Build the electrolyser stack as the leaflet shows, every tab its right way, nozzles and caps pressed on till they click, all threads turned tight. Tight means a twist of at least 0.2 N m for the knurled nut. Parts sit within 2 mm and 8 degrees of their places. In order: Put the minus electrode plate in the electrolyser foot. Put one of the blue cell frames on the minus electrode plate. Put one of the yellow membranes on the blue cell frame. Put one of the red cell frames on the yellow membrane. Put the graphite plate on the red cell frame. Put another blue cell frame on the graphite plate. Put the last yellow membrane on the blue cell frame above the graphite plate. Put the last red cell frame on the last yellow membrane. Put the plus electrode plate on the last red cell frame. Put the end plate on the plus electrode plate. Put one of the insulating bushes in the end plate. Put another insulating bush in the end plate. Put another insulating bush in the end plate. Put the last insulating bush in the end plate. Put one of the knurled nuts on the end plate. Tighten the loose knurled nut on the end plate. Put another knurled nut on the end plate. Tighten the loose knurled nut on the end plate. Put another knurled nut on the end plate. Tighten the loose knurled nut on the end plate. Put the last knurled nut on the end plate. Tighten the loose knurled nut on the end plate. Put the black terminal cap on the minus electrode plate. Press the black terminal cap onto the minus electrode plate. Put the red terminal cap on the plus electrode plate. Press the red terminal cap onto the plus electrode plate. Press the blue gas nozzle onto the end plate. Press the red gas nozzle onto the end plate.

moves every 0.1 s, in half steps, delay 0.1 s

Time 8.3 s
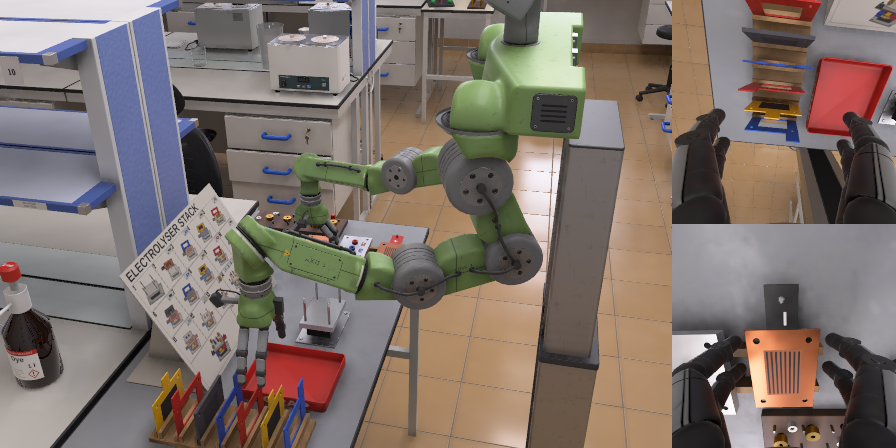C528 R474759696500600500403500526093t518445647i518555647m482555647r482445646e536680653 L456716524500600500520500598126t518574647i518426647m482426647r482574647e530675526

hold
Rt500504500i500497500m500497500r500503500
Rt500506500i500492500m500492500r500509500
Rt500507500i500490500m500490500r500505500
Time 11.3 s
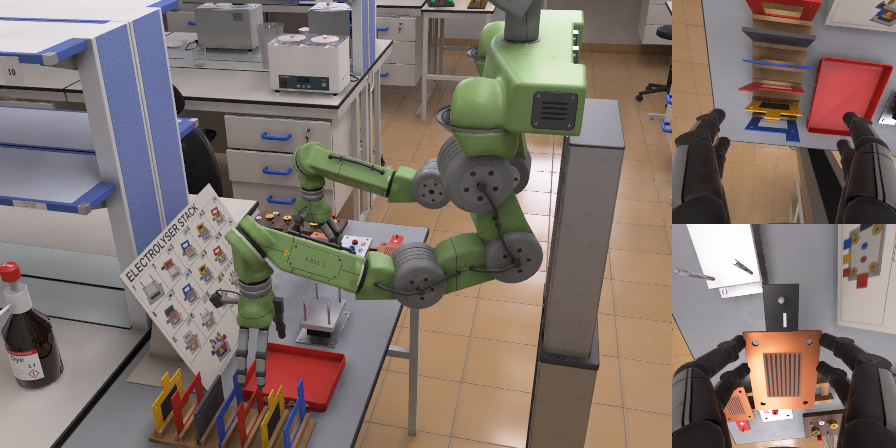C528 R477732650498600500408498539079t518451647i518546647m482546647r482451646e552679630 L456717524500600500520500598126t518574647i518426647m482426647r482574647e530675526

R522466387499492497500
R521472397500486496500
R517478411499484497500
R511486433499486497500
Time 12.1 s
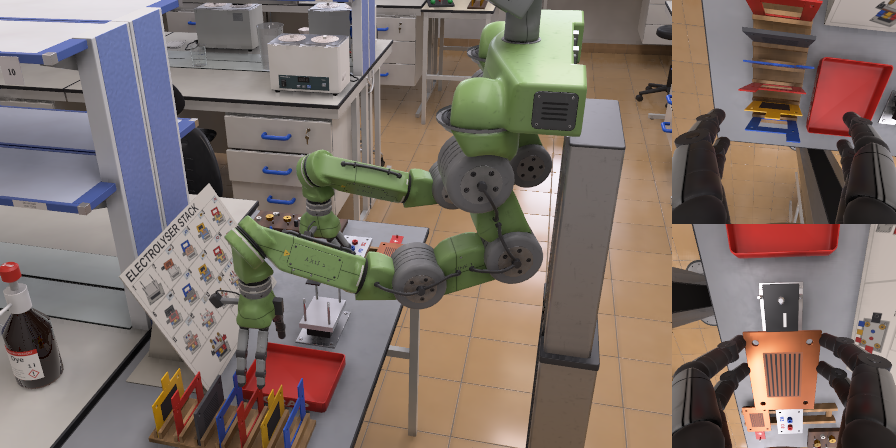C528 R482724616499600499404499528079t518451647i518546647m482546647r482451646e559674621 L456717524500600500520500598126t518574647i518426647m482426647r482574647e530675526

hold
hold
hold
R504496502
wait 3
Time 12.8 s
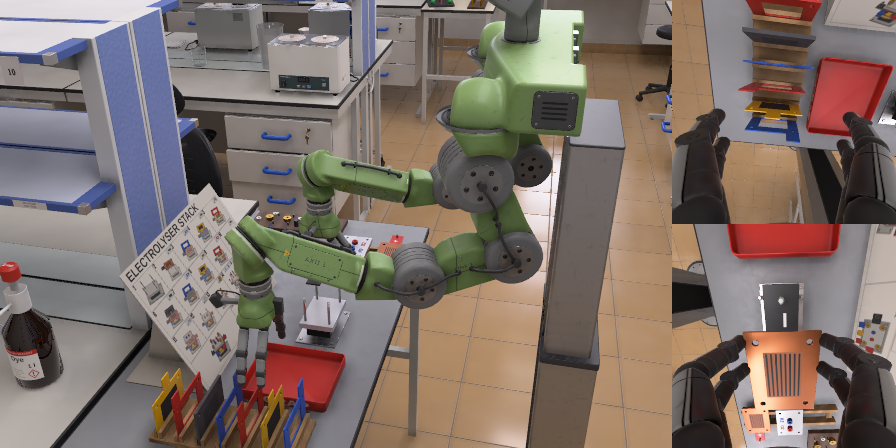C528 R482724616499600499404500528079t518451647i518546647m482546647r482451646e559674621 L456717524500600500520500598126t518574647i518426647m482426647r482574647e530675526

R501504494503498499500e495510497
R500514487
R498522477
R496526471
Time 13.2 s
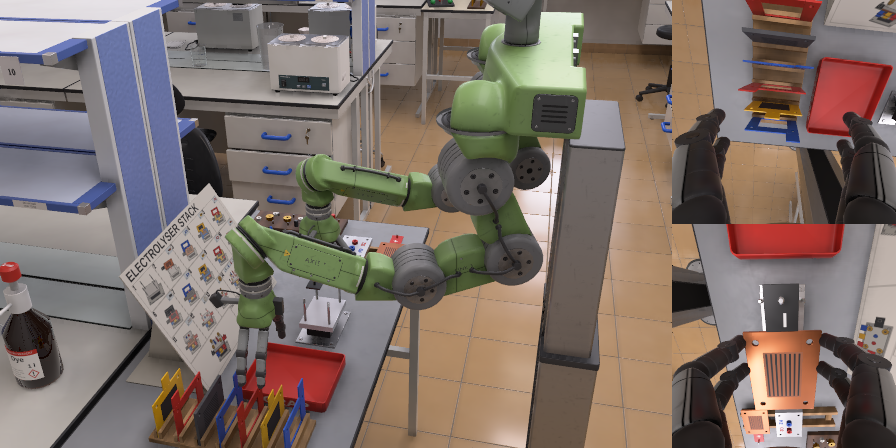C528 R482727614500600500404500527079t518451647i518546647m482546647r482451646e558676620 L456716524500600500520500598126t518574647i518426647m482426647r482574647e530676526

R498524477503502499500
R500516485
R502508492502500501500
hold
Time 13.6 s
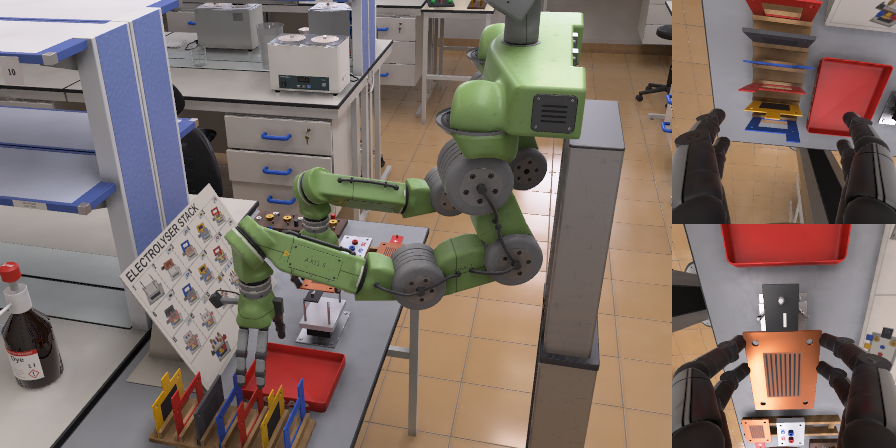C528 R481732610501600501404500528079t518451647i518546647m482546647r482451646e557677619 L456717524500600500520500598126t518574647i518426647m482426647r482574647e530675526

R502496501
hold
hold
hold
R499504488
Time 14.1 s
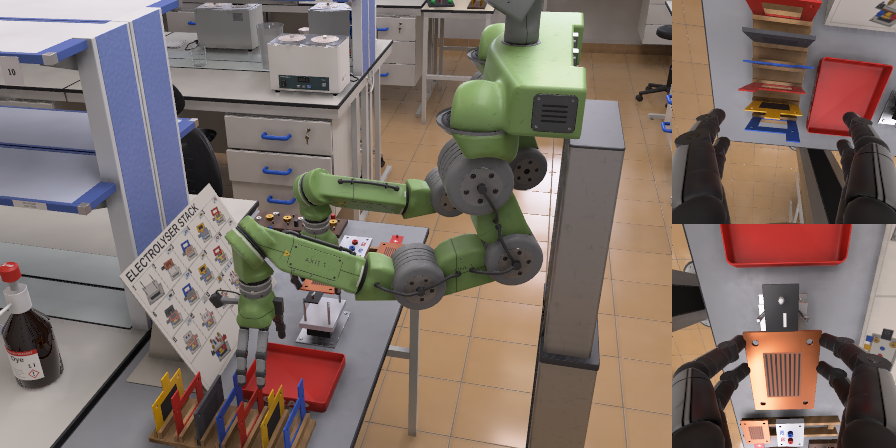C528 R481732610500600501404500527079t518451647i518546647m482546647r482451646e557678619 L456717524500600500520500598126t518574647i518426647m482426647r482574647e530675526

R494514475
R496518476
R499518484
R502512492
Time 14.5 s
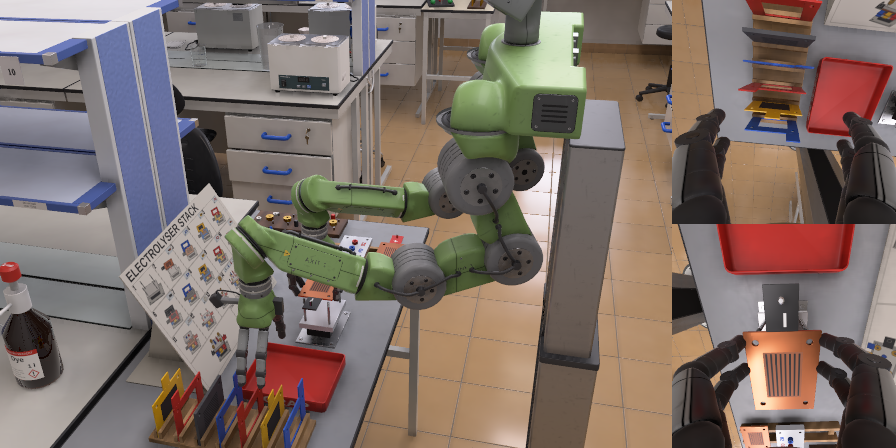C528 R480735606500600501404500527079t518451647i518546647m482546647r482451646e556679618 L456717524500600500520500598126t518574647i518426647m482426647r482574647e530675526

R503506499
hold
R504500502
R504500502
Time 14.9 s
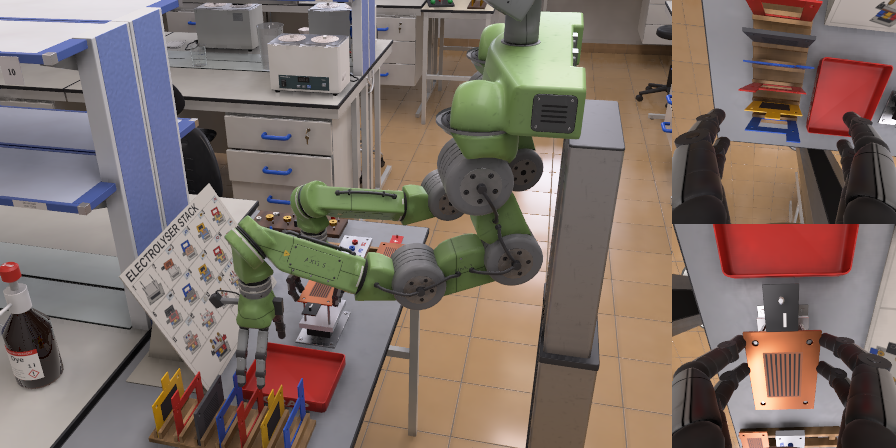C528 R479737605500600501404500527079t518451647i518546647m482546647r482451646e556679617 L456717524500600500520500598126t518574647i518426647m482426647r482574647e530675526

R502500501
hold
hold
hold
R504502500
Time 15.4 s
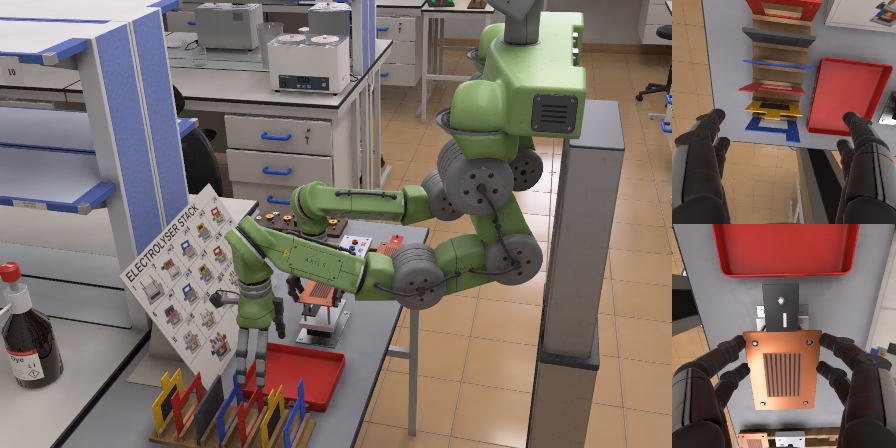C528 R479738605500600501404500527079t518451647i518546647m482546647r482451646e556680617 L456717524500600500520500598126t518574647i518426647m482426647r482574647e530675526

R504506502
R502506501
R500504500
R502504501
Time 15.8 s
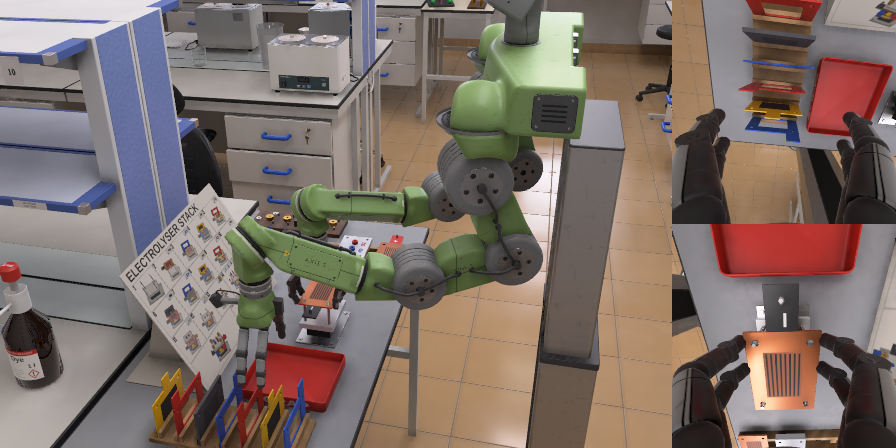C528 R479739605500600501404500527079t518451647i518546647m482546647r482451646e556680617 L456717524500600500520500598126t518574647i518426647m482426647r482574647e530675526

R504502502
R504500502
R502500501
hold
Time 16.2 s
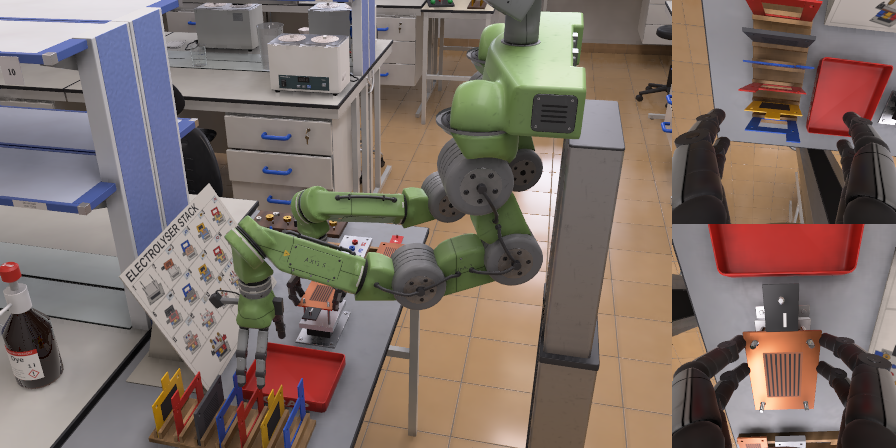C528 R479741605500600501404500527079t518451647i518546647m482546647r482451646e556681617 L456717524500600500520500598126t518574647i518426647m482426647r482574647e530675526

R503498499
hold
hold
R504498502
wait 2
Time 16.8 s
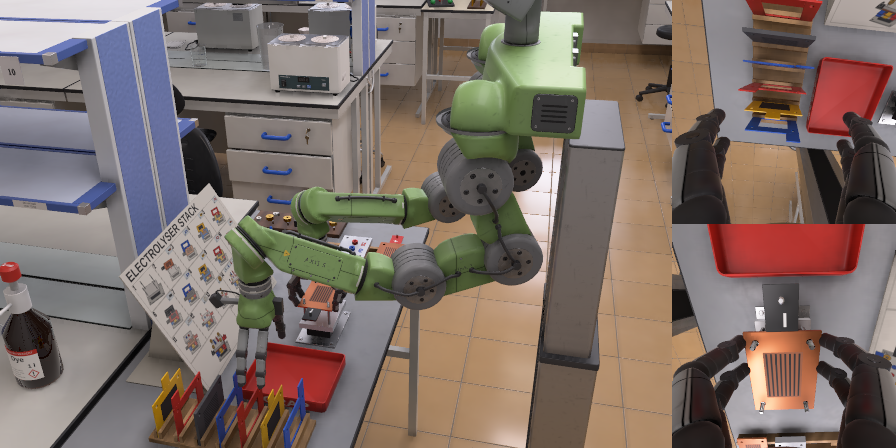C528 R480741605500600501404500527079t518451647i518546647m482546647r482451646e556681617 L456717524500600500520500598126t518574647i518426647m482426647r482574647e530675526

hold
R502506501
R502518501
R502524501
R502524501
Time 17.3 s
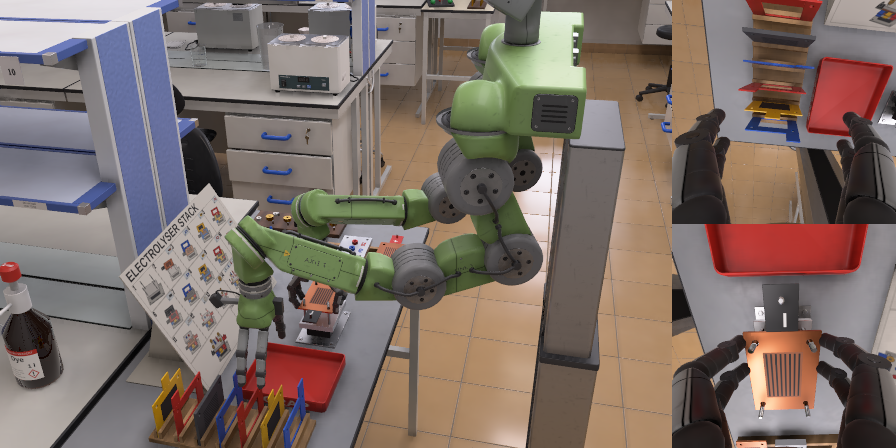C528 R479743605500600501404500527079t518451647i518546647m482546647r482451646e556682617 L456717524500600500520500598126t518574647i518426647m482426647r482574647e530675526

R504526502
R504526500
R502520501
R502516501
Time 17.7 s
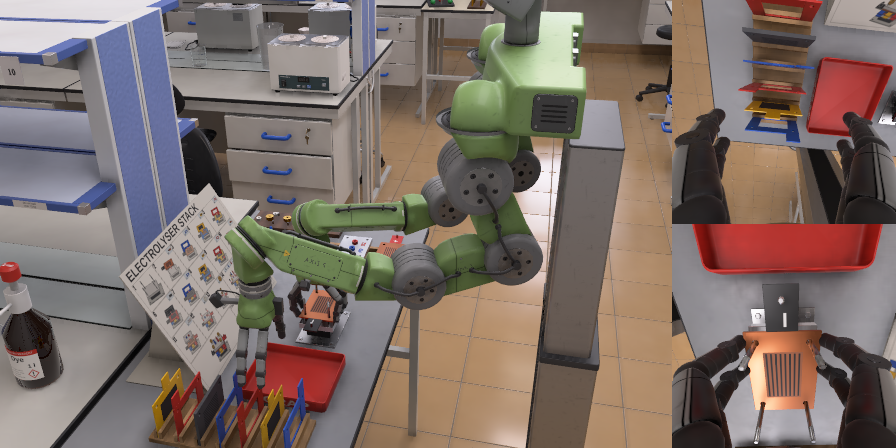C528 R480749605500600501404500527079t518451647i518546647m482546647r482451646e556684617 L456717524500600500520500598126t518574647i518426647m482426647r482574647e530675526

R502512501
R504510500
R502504501501500503500
R502502501
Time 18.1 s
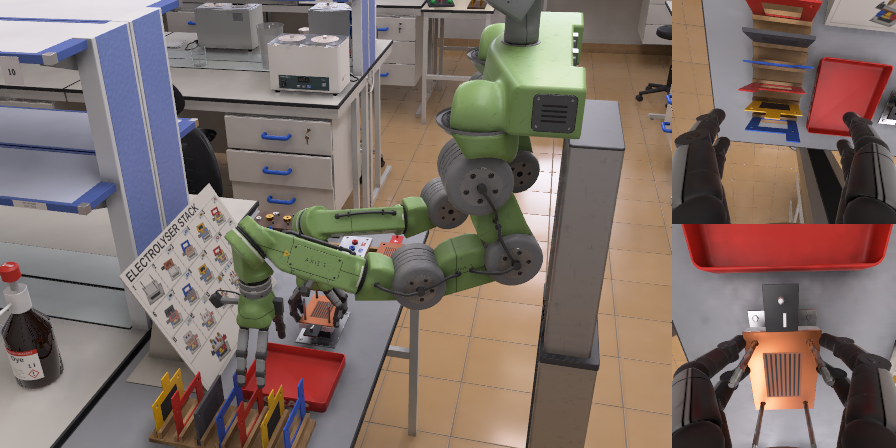C528 R479752605500600501404500527079t518451647i518546647m482546647r482451646e555685617 L456716524500600500520500598126t518574647i518426647m482426647r482574647e530675526

hold
R502502501500500500500
hold
R502498501
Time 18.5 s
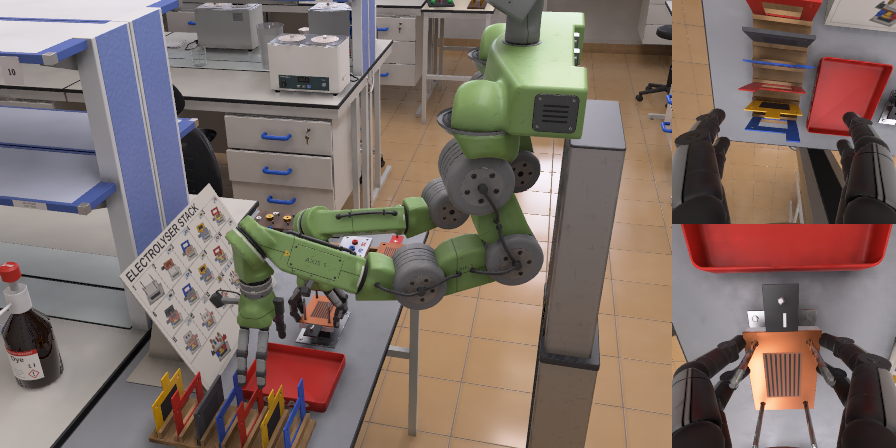C528 R479752605500600501404499527079t518451647i518546647m482546647r482451646e556685617 L456717524500600500520500598126t518574647i518426647m482426647r482574647e530675526

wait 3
R502496501
hold
R502498501
hold
hold
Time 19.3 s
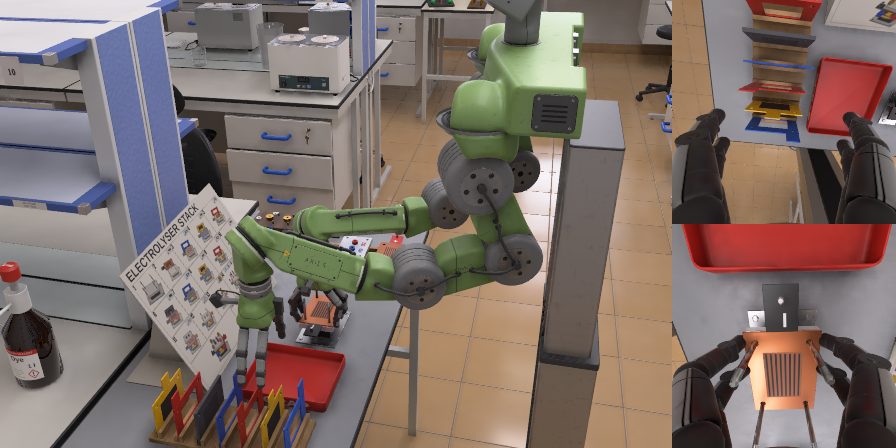C528 R479752605499600501404499527079t518451647i518546647m482546647r482451646e556685617 L456716524500600500520500598126t518574647i518426647m482426647r482574647e530675526

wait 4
Rt500510500i500484499m500484499r500517499 L498494504496512500500t500495500i500505500m500505500r500495500
Rt500501500i500498500m500498500r500502500 L493490506488528501500t500489500i500511500m500511500r500489500
Rt500499500i500501500m500501500r500499500 L485486509482544501500t500488500i500512500m500512500r500488500
Rt500499500i500501500m500501500r500499500 L481482513478556499500t500490500i500511500m500511500r500489500
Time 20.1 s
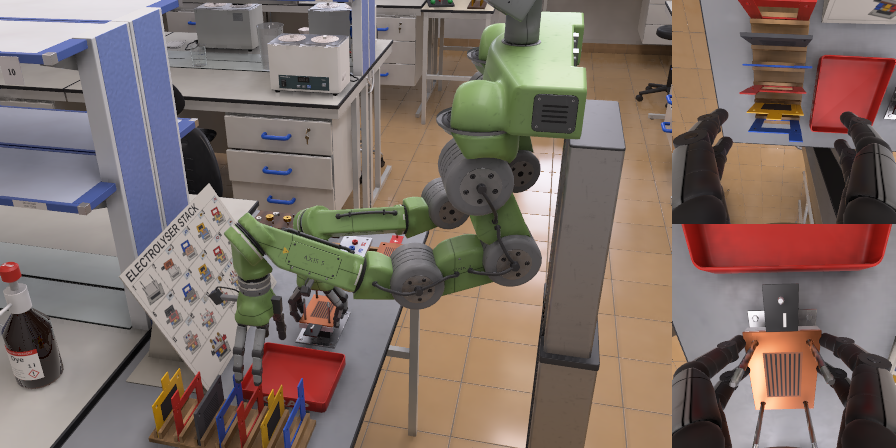C528 R479752605499600501404499527080t518450647i518547647m482547647r482450646e556685617 L455716524499600496529504596121t518569647i518431647m482431647r482569647e529676527

Rt500498500i500502500m500502500r500499500 L480478515475562497500t500493500i500511500m500511500r500489500e479494517
Rt500498500i500502500m500502500r500498500 L481476518474562495500t500495500i500511500m500511500r500489500e480490519
Rt500493500i500509500m500509500r500493500e498500499 L480476519475562493500t500495500i500511500m500511500r500489500e484486521
Rt500488500i500514500m500514500r500487500 L479478521476562491500t500494500i500511500m500511500r500489500e482490520
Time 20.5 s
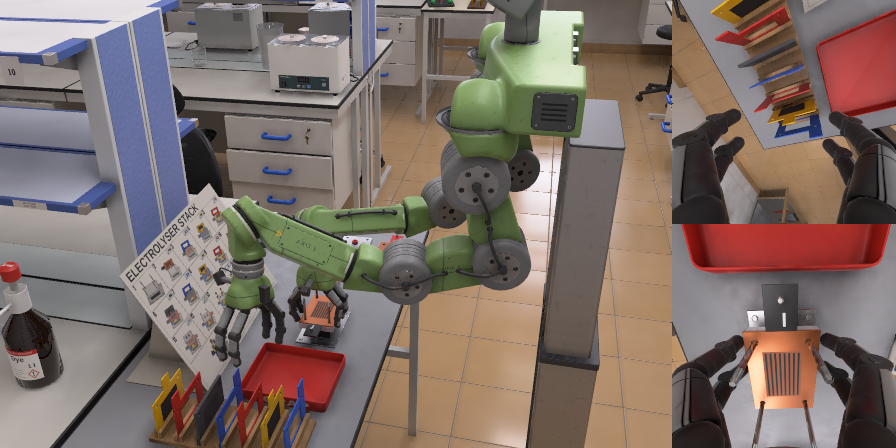C528 R479752605499600501404499527085t518448647i518549647m482549647r482448646e556684617 L450712526497598479567518572096t518557647i518446647m482446647r482554647e525675531

R503494499t500485500i500517500m500517500r500484500e498504499 L478476523476562491500t500493500i500511500m500511500r500489500e484488521
R503484499t500484500i500518500m500518500r500484500e498496499 L481478522475560488500t500492500i500511500m500511500r500489500
R502462501t500490500e498496499 L480478524474560484500t500491500i500512500m500512500r500488500e483494523
R504442502e496500500 L482480525475560482500t500491500i500512500m500512500r500488500e483492523
